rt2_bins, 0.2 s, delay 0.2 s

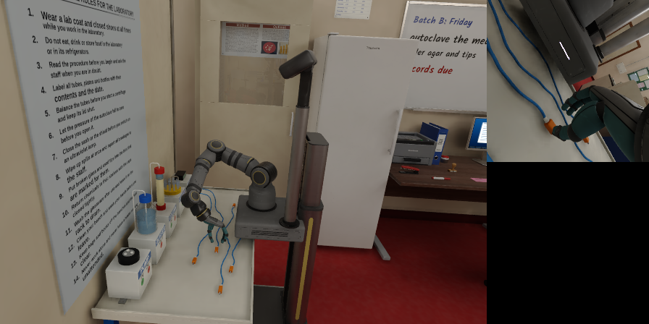R 247 218 48, -7 20 -98, -99 -9 5, 30, tips 13 18 105, 20 60 105, 5 61 106. Base. Camera 123 1341 813, 3 -94 -34, -100 -4 5

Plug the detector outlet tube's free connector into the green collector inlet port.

0 128 127 114 128 128 128 173 128 132 129 128 125 128 128 126 128 128 128 128
